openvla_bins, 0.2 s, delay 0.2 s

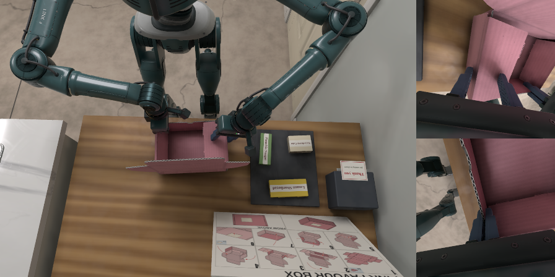R -144 -43 935, 4 33 94, 4 94 -33, 2. L 44 -2 882, -38 32 87, -92 -9 -37, 48. Base. Camera 920, -3 -32 -95

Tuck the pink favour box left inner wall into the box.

128 128 128 128 128 128 0 127 129 128 128 132 127 103 128 128 128
